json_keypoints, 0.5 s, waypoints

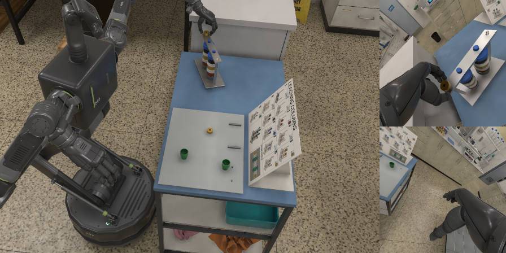R 301 -399 427, 0 0 -100, 100 0 0, 96, tips 15 -12 123, 21 106 124, 4 106 125, -13 107 122, -28 104 102. L 314 699 201, 0 0 -100, -98 -18 0, 34, tips 15 -22 124, 24 -71 125, 6 -71 125, -10 -41 61, -21 -40 56. Base. Camera 708 -855 1283, -18 63 -76, 95 32 3
{"right": {"points": [300.9, -398.2, 547.3, 242.8, -398.6, 427.4, 358.8, -398.7, 427.3], "thumb": [15.0, -12.0, 123.1], "index": [21.1, 105.7, 124.2], "middle": [3.9, 106.3, 125.3], "ring": [-12.5, 106.7, 121.6], "little": [-28.2, 104.4, 102.2]}, "left": {"points": [314.0, 699.7, 321.3, 287.7, 694.6, 201.3, 340.5, 704.3, 201.3], "thumb": [14.9, -22.2, 124.2], "index": [24.0, -70.7, 125.3], "middle": [5.8, -71.0, 124.9], "ring": [-9.9, -41.0, 61.4], "little": [-21.3, -39.7, 55.7]}, "base": [0.0, 0.0, 0.000]}

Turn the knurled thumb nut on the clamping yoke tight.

{"right": {"points": [301.4, -397.4, 547.5, 243.3, -397.7, 427.6, 359.3, -397.8, 427.4]}, "left": {"points": [355.1, 713.3, 321.0, 329.2, 708.1, 201.0, 381.1, 717.7, 201.0], "thumb": [15.1, -23.7, 123.7], "index": [24.0, -70.3, 125.2], "middle": [5.7, -71.2, 124.9], "ring": [-9.8, -40.8, 65.0], "little": [-21.2, -39.5, 58.9]}, "base": [-0.1, -0.1, 0.000]}
